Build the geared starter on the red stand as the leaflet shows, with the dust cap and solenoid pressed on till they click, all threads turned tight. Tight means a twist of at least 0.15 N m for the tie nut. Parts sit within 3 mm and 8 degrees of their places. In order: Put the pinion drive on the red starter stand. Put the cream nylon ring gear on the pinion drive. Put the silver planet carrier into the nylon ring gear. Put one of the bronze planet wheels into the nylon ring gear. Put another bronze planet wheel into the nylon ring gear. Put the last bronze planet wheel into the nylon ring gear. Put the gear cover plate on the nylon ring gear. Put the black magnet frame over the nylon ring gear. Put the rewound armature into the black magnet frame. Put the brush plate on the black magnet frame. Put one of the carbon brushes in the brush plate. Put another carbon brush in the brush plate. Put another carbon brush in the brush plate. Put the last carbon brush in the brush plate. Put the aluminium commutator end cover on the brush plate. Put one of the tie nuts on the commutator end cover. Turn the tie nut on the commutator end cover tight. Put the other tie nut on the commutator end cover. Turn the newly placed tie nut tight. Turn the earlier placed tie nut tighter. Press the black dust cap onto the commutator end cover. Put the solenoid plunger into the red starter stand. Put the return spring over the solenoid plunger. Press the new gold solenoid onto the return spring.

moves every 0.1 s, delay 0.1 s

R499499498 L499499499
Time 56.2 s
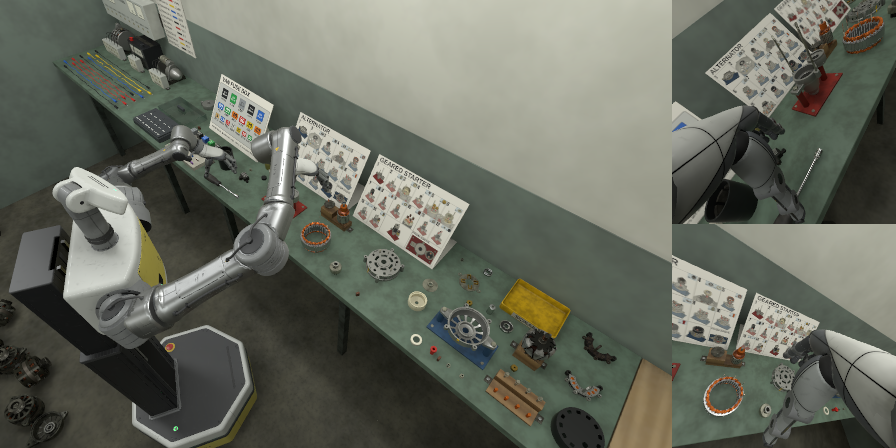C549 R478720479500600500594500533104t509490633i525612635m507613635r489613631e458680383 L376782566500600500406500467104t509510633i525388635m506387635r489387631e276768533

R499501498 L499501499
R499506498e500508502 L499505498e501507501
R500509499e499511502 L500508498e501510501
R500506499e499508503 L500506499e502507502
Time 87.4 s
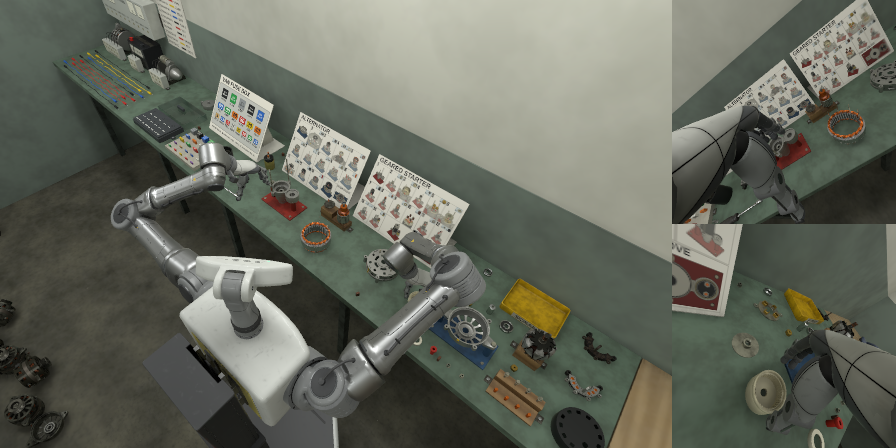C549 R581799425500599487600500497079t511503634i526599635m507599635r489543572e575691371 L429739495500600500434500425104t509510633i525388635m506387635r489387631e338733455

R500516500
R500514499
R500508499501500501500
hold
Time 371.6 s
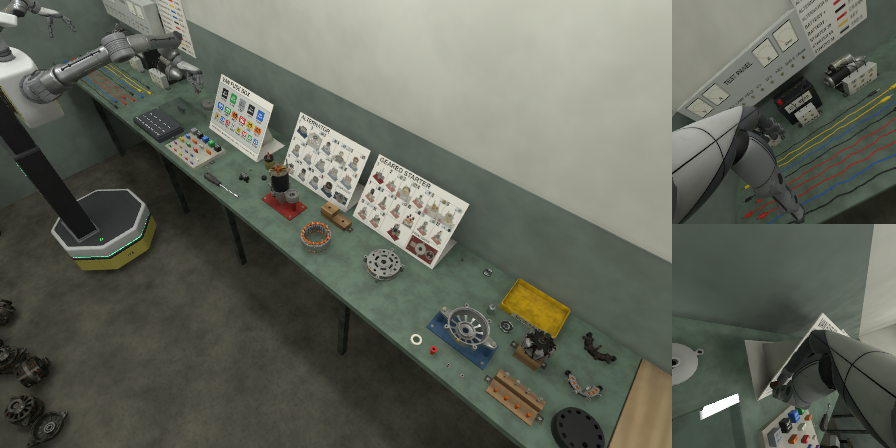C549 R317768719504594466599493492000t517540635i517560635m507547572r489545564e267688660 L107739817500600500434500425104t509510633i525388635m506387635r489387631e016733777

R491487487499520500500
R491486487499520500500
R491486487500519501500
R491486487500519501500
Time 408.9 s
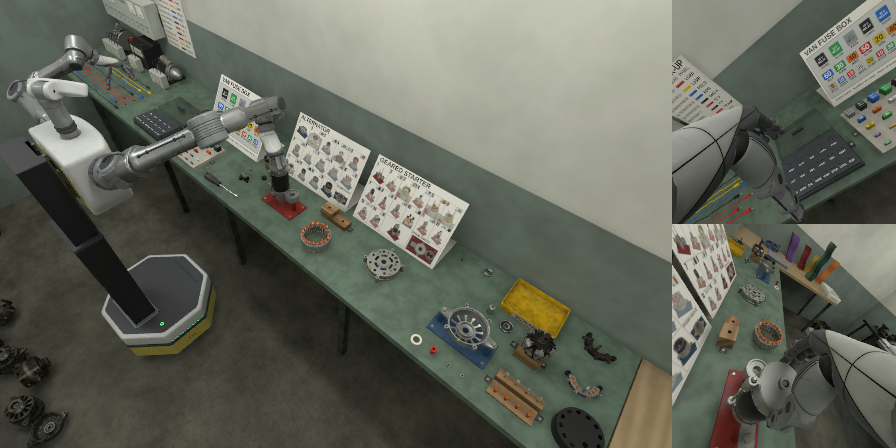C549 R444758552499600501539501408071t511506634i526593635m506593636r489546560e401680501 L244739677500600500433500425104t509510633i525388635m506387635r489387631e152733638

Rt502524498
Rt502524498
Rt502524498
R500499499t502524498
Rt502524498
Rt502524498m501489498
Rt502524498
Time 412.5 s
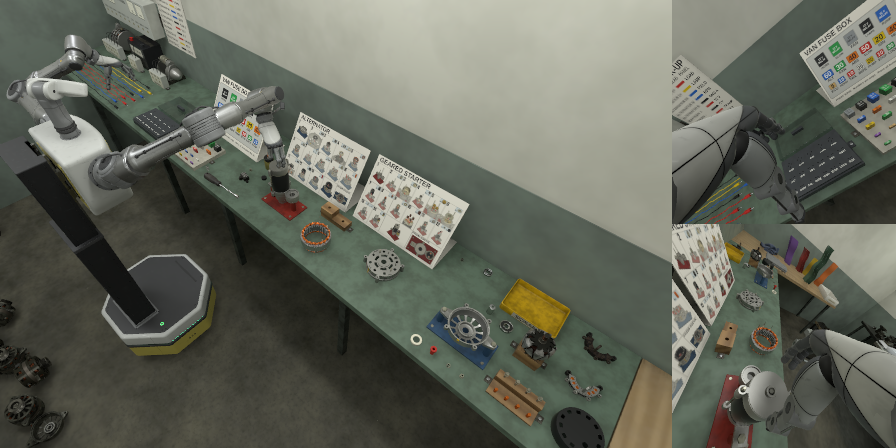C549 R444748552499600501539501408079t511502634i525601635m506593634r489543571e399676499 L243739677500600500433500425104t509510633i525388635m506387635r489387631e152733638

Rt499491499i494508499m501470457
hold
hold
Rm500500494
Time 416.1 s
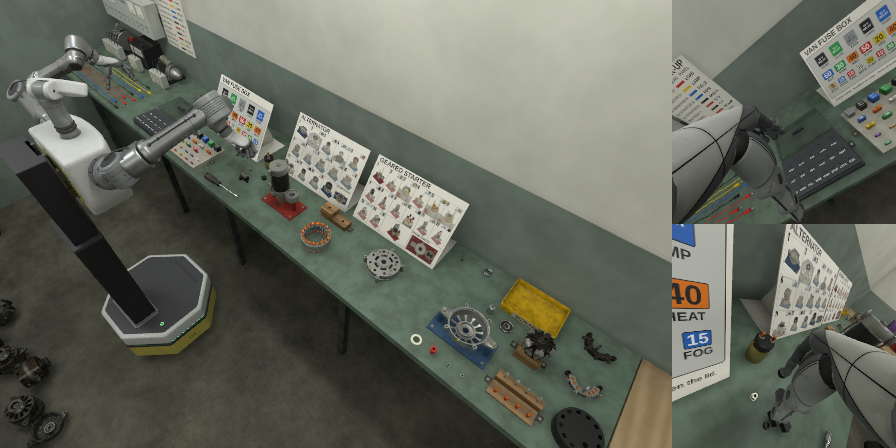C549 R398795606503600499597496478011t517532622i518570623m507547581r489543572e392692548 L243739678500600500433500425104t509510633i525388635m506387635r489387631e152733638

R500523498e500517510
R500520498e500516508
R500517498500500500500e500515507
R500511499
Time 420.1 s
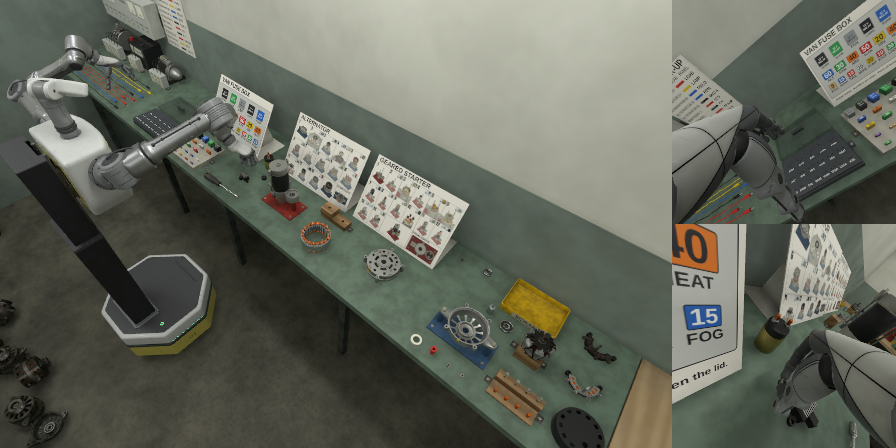C549 R398804608504600499596496472000t518539622i519562623m507548570r489545562e391701554 L243739678500600500433500425104t509510633i525388635m506387635r489387631e152733638

R496473496500483501500
R496477497500482500500
R496477497500482500500
R496476496500482501500
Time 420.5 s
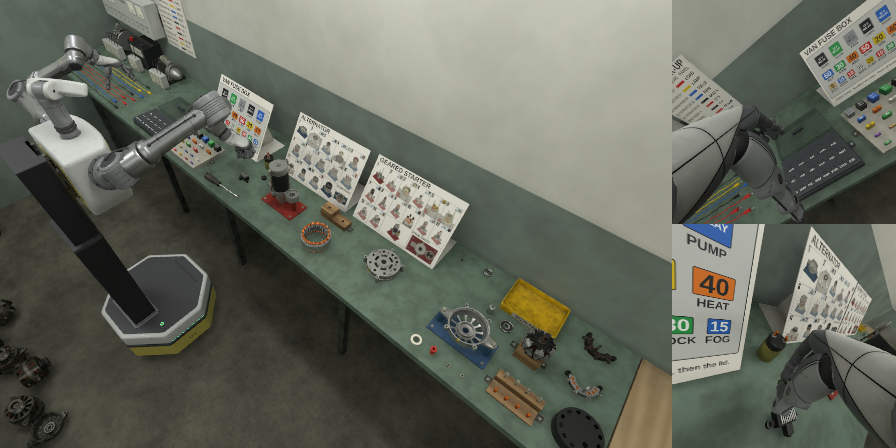C549 R397793607504600500600496499000t518539622i519562623m507548570r489545562e392690545 L243739678500600500433500425104t509510633i525388635m506387635r489387631e152733638

R496477496500482501500e502481479
R497477496500482501500
R497477496500482501500
R496477496500482501500
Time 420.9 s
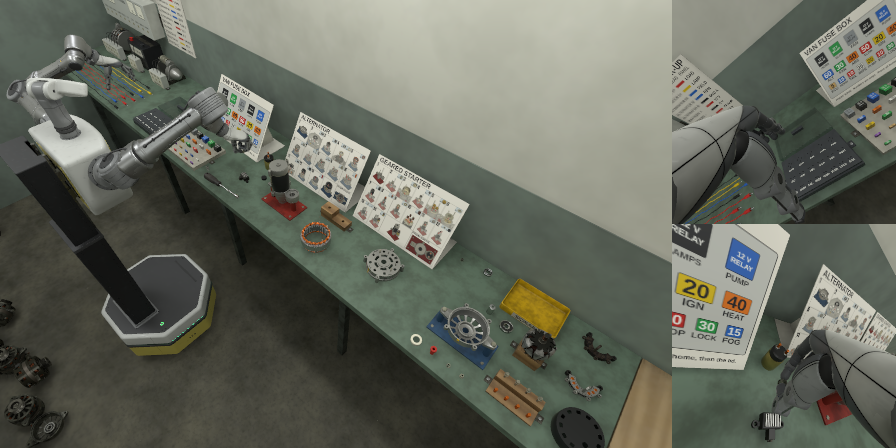C549 R394781606503600501595497530000t518539622i519562623m507548570r489545562e394679532 L243739678500600500433500425104t509510633i525388635m506387635r489387631e152733638

R496477496500482501500
R497477497500482501500
R497477496500482501500
R496476496501482501500
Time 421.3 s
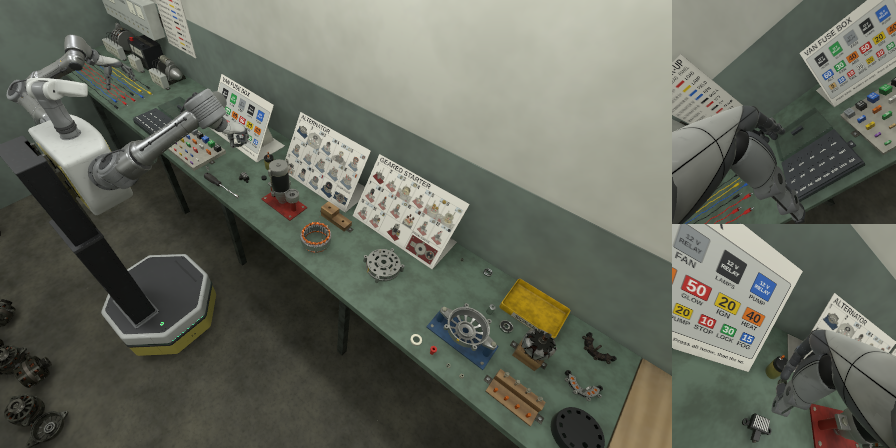C549 R393771605502600501583498555000t518539622i519562623m507548570r489545562e395675520 L243739678500600500433500425104t509510633i525388635m506387635r489387631e152733638

R496477496501482501500e501492475
R496477497500482501500e501494476
R496477497500483501500e502498476
R497477496500482501500
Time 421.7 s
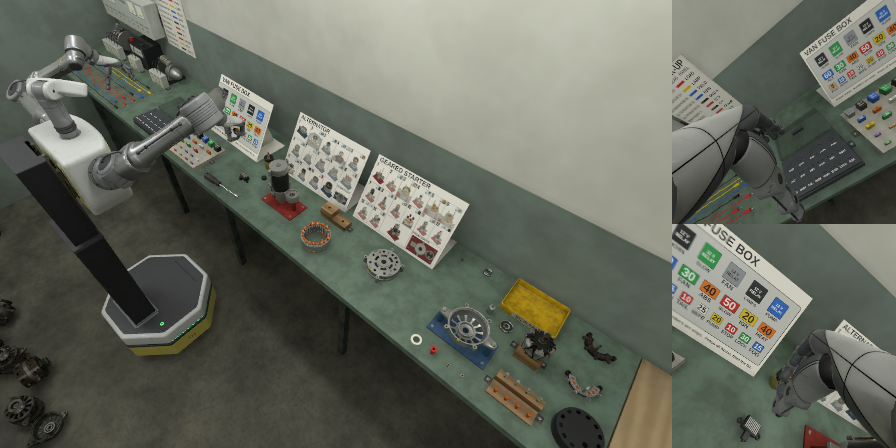C549 R391763604501600501567499574000t518539622i519562623m507548570r489545562e396672512 L243739678500600500433500425104t509510633i525388635m506387635r489387631e152733638

R497477496500482501500
R497478496500482501500
R496478497499482501500
R497480497500484501500
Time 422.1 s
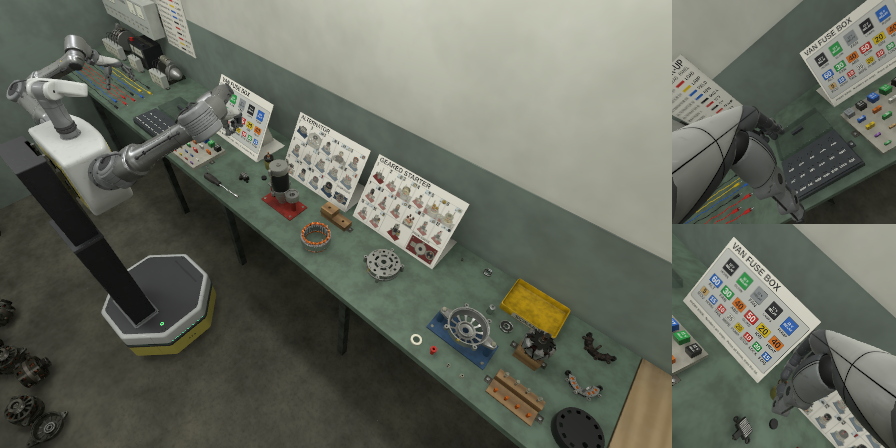C549 R389753603501600500545499590000t518539622i519562623m507548570r489545562e397673501 L243739677500600500433500425104t509510633i525388635m506387635r489387631e152733638

R498483497500486501500
R498486497500489501500
R498490497500492501500
R499494498500495500500
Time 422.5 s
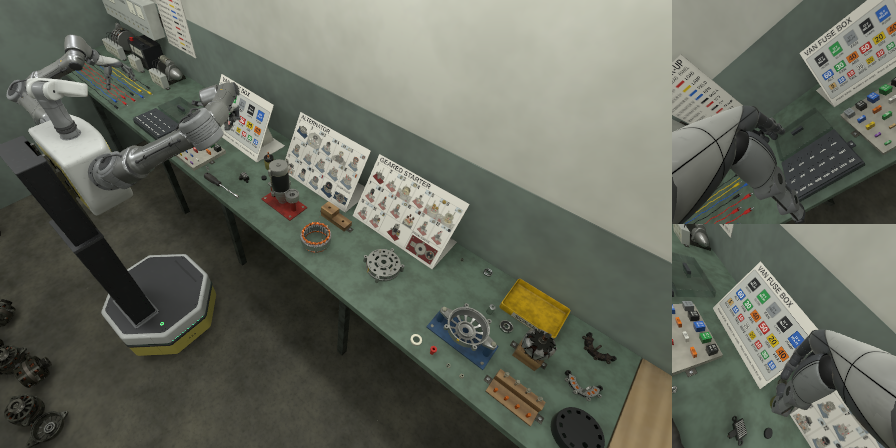C549 R388745602500600500525500597000t518539622i519562623m507548570r489545562e399676494 L243739678500600500433500425104t509510633i525388635m506387635r489387631e152733638

hold
hold
hold
B500497500
R499499498 B498488500
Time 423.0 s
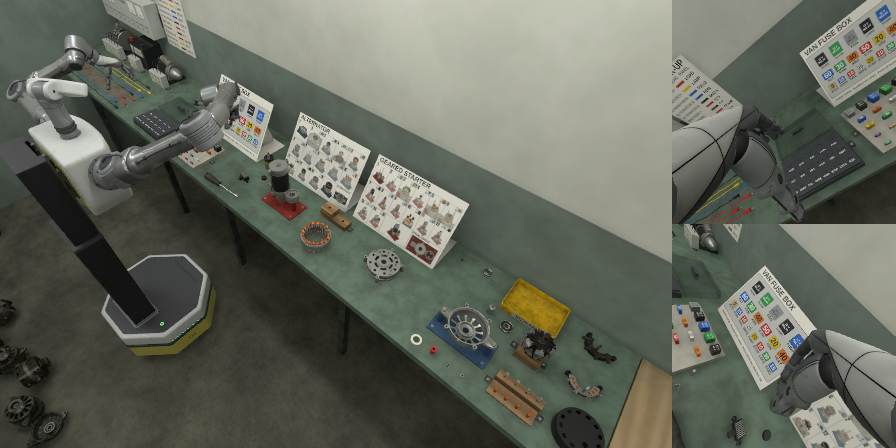C549 R388745602500600500523500597000t518539622i519562623m507548570r489545562e399676494 L243739678500600500433500425104t509510633i525388635m506387635r489387631e152733638

B496477499
B495466499
R504500494501500501500 B494455498
B493447498
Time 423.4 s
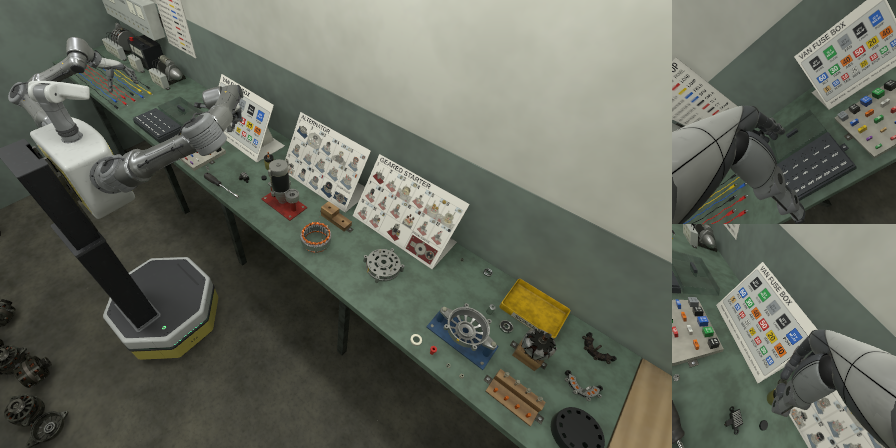C549 R396745593500600500524500597000t518539622i519562623m507548570r489545562e408677481 L251739668500600500433500426104t509510633i525388635m506387635r489387631e162732627

B492442498
Rt500505499r500501500 B491438498
B490436498
B491437497
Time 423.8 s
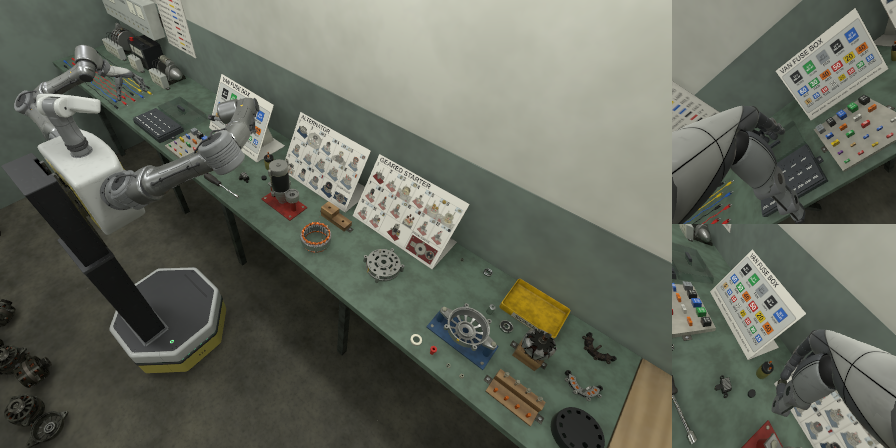C549 R414745572500600500524500597000t518539622i519562623m507548570r489546561e425677460 L270739648500600500433500426104t509510633i525388635m506387635r489387631e180733606

Rt500505498 B492440497
Rt500505498 B492445498
Rt500505498 B493452498
Rt500505498 B494462498
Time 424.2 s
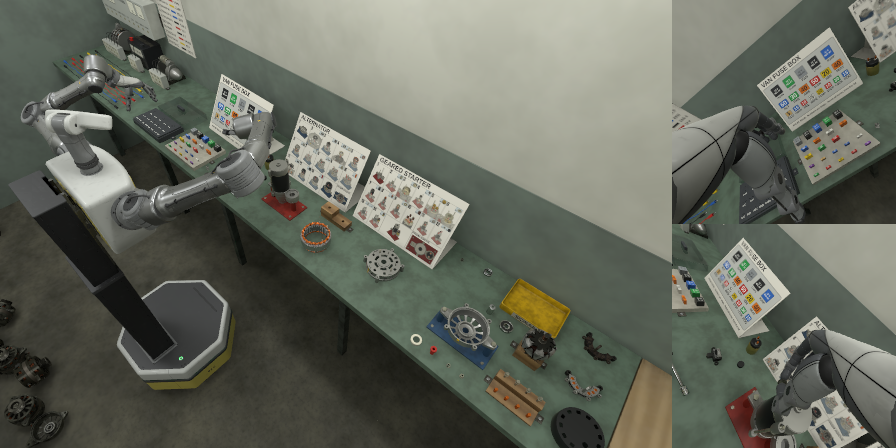C549 R431745550499600500525500597000t518539622i519562623m507548570r489546562e441677440 L288738628500600500432500426104t509510633i525388635m506387635r489387631e197733588

Rt500505498 B496472499
Rt500505498 B498483500
Rt500505498
R497499502t500505498
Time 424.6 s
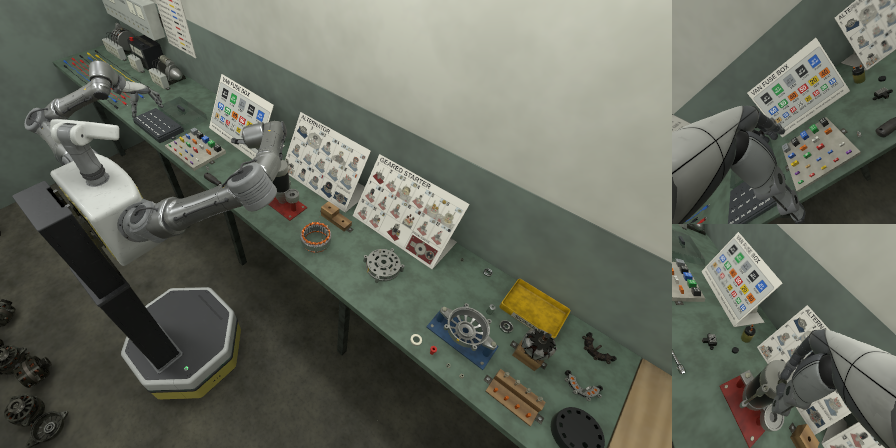C549 R438745541499600501525500597000t518539622i519562623m507548570r489546562e446677434 L295738619500600501432500427104t509510633i525388635m506387635r489387631e202733582

Rt500505498
Rt500505498
Rt500505498
Rt500505498
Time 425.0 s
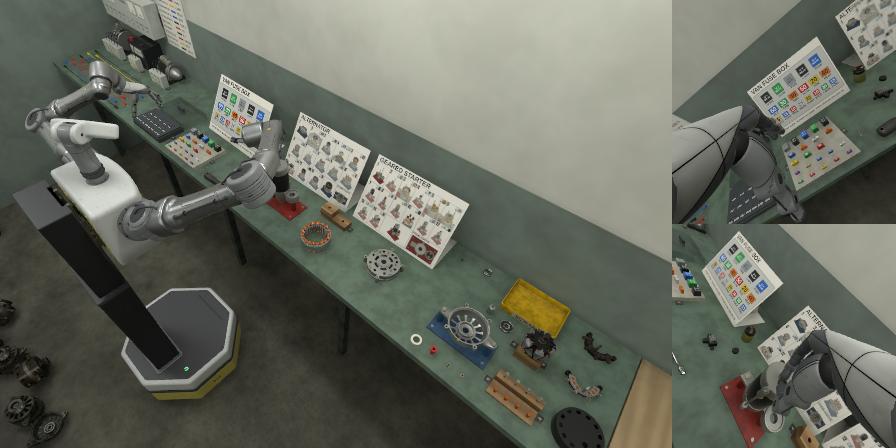C549 R437745543500600500525500597000t518539622i519562623m507548570r489546562e446676434 L294739621500600500432500427104t509510633i525388635m506387635r489387631e202733582

Rt500505498
Rt500505498
Rt500505498
Rt500505498
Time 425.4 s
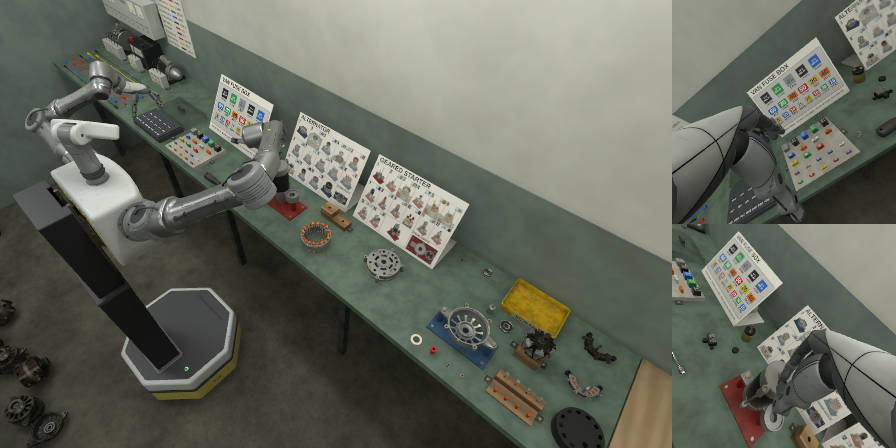C549 R437745542500600500525500597000t518539622i519562623m507548570r489546562e446676434 L294739620500600500432500427104t509510633i525388635m506387635r489387631e202733582

R500502499t499505498
R499510500t499505498
R498517502t499505498
R497518502t499505498
